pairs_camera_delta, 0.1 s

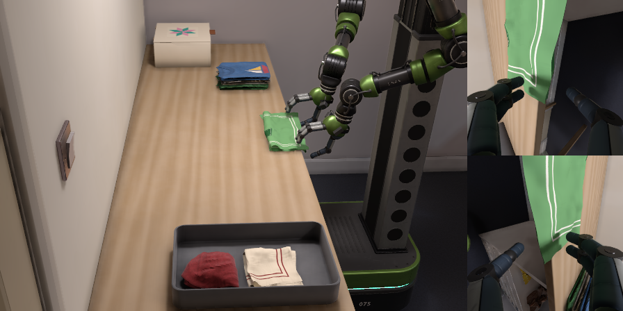R 233 -148 2038, -78 57 27, -63 -65 -44, 66, tips 0 -42 146, 12 41 147, -12 41 147. L 249 -31 1840, -78 57 28, 63 64 44, 67, tips 0 43 146, 12 -41 147, -12 -41 147. Base. Camera 914, 1 -86 -51

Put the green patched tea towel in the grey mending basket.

R: position x=-23 y=+9 z=+3 rotation rx=-0.2 ry=+0.1 rz=-0.2 grip=-9 thumb thumb_x=+0 thumb_y=+5 thumb_z=+0 index index_x=+0 index_y=-5 index_z=+0 middle middle_x=+0 middle_y=-5 middle_z=+0 | L: position x=-24 y=+8 z=+3 rotation rx=+0.0 ry=+0.0 rz=-0.1 grip=-8 thumb thumb_x=+0 thumb_y=-4 thumb_z=+0 index index_x=+0 index_y=+5 index_z=+0 middle middle_x=+0 middle_y=+5 middle_z=+0 | base forward=+0 left=+0 turn_left=+0.0
